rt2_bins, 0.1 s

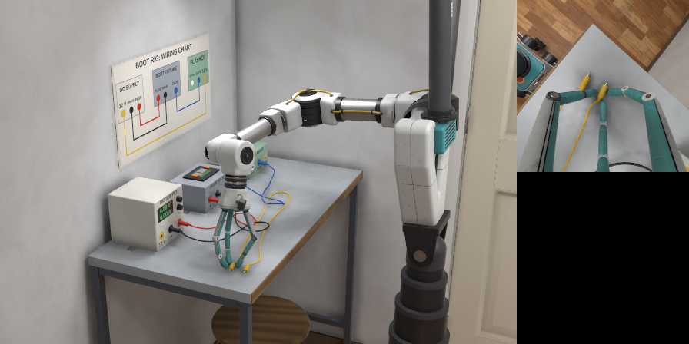R 468 214 12, -6 27 -96, 98 20 -1, 21, tips 0 -18 200, 16 9 199, -13 8 197. Base. Camera -356 1669 914, 42 -83 -36, -89 -45 -1

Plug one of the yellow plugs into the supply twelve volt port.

0 128 128 128 128 128 128 230 128 130 128 127 127 128 129 127 128 128 128 128
